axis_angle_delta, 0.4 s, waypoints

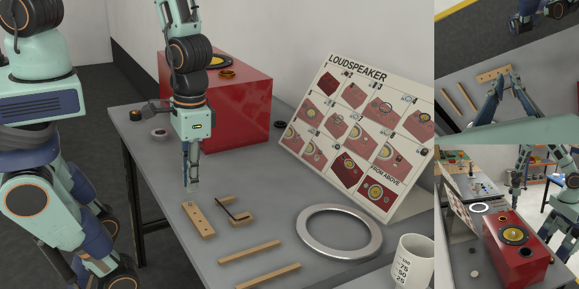R 273 -309 80, -1 0 -100, 10 100 0, 17. Base. Camera 16 -979 549, 38 80 -47, 90 -43 0

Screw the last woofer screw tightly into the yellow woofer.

position: -0.1 -0.1 -3.1; rotation: -0.10 -0.03 0.99 4.9
base: 0.0 0.0 0.0
